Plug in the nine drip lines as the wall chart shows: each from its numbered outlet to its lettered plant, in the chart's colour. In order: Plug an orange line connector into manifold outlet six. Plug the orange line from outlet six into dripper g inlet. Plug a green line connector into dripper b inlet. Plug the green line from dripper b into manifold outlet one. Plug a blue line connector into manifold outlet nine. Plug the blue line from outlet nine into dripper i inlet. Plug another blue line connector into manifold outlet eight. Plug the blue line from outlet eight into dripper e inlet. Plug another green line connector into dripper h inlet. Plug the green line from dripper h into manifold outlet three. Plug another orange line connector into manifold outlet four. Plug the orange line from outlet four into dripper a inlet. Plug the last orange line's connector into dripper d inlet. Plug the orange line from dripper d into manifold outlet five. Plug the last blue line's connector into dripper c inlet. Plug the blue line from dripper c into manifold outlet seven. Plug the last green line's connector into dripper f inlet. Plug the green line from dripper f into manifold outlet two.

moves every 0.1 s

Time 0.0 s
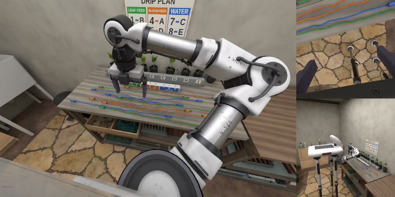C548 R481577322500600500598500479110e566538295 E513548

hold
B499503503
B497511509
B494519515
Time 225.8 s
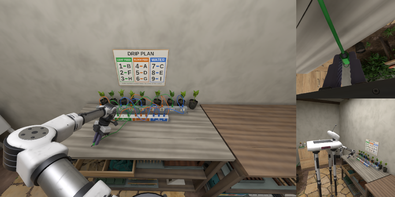C534 R416645331462577448581500441015e422566281 E500534

R504454507509497497500e500471484
R510448516518494494500e497471475
R517454529525491491500e496479476
R524466541529490489500e496490482
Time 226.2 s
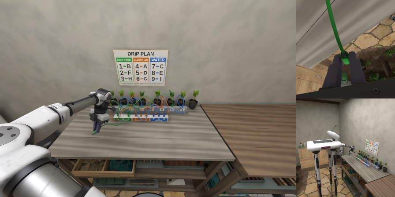C534 R421625341474592470586508450014e421555272 E500534

R527474548531490489500e495498485
R527477549532490489500e493504485
R527478548533489488500e492507484
R526479547533489488500e491511484
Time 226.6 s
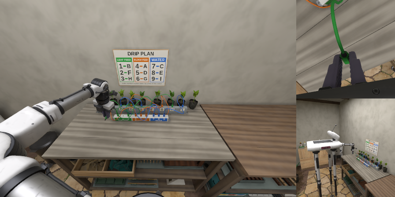C534 R433615361491599514594513470014e419555267 E500534

R526478548533490488500e492513488
R526480550533490489500e492517492
R524495551533490489500e492525496
R521514549533490489500
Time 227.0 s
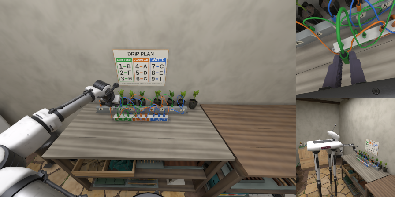C534 R442610383499582557599508490014e416562264 E500534

R514537540529491490500
R508553529524493491500
R505558519514497495500
R504554513505499498500e502541506
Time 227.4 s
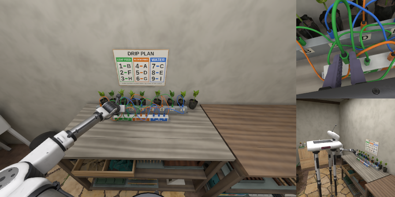C534 R445630394501563578600500500014e414585264 E500534

R502540508e504523509
R501526504e503516505
R501514502e502507504
Re501503502
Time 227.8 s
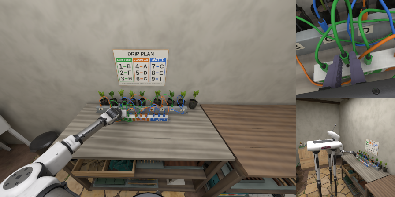C534 R445640396500563578600499500014e415593267 E500534

hold
hold
R499503499501500500500
R498506499
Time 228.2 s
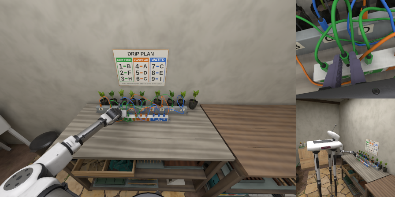C534 R445641396500562578600500500014e415594266 E500534

R498507499501500500500
R499507500
R500509500
R500511500
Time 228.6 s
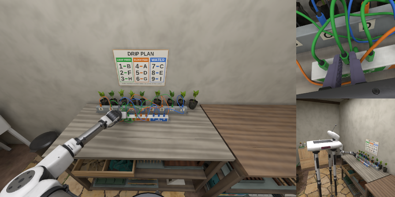C534 R445644396500562579600500500015e415597266 E500534

hold
R500505500
hold
R500503500
R500504500
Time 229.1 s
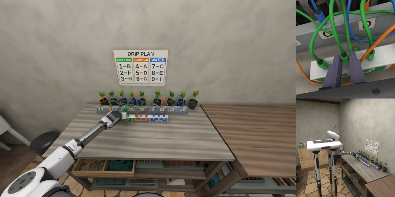C534 R445645396500561579600500500014e415598265 E500534

R500507500
R500510500
R500513500
R500514500
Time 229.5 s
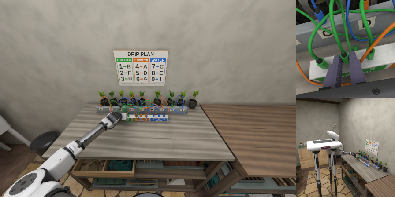C534 R445647396500561580600500500015e415600265 E500534

R500513501
hold
R500505501e500492505
R500500500
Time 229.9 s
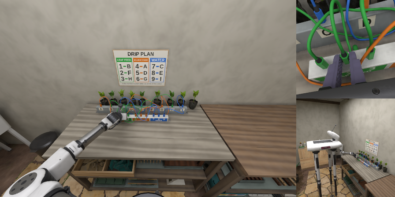C534 R445647396500561579600500500014e415600265 E500534

R500499500
hold
hold
R500499500500500500512
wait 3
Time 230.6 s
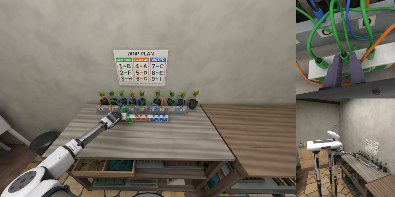C534 R445647395500562579600499500014e415598265 E500534

hold
hold
hold
hold
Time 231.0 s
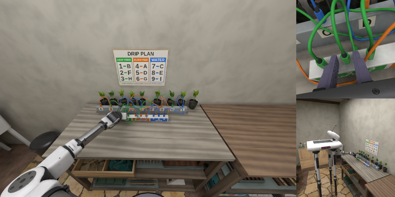C534 R445646396500562579600500500026e415598266 E500534

R500496494
R500487483
R498475469
R498464456e489475460
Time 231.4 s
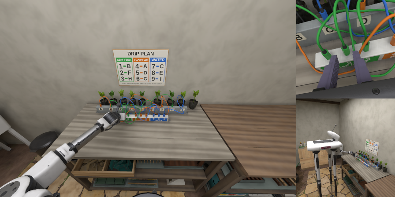C534 R445639386500562579600500500026e413595259 E500534

R491457453
R479451459
R468449469
R460448478499501500500e503454465
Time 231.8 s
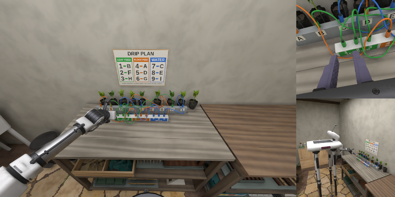C534 R435617370500562579600500500026e410579239 E500534

R456449484499501500533
R457451488
R463460491
R472470494
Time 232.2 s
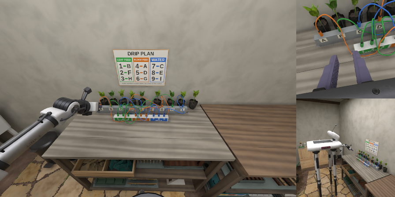C534 R418598364501562578600500500033e412568229 E500534

R482482497
R492492499e501495499
Re501495500
hold
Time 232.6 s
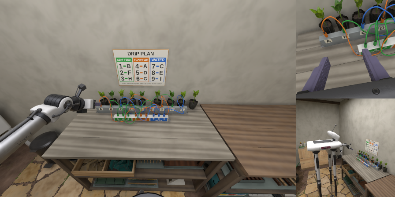C534 R415595364501562578600500500059e412567228 E500534

hold
hold
hold
hold
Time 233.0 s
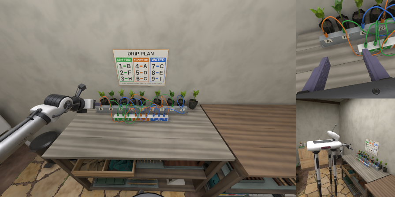C534 R415595364500562578600500500059e413567228 E500534

hold
hold
hold
hold
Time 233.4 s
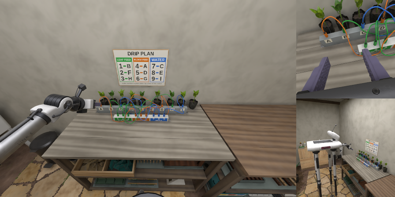C534 R415595364500562578600500500059e413567228 E500534

done
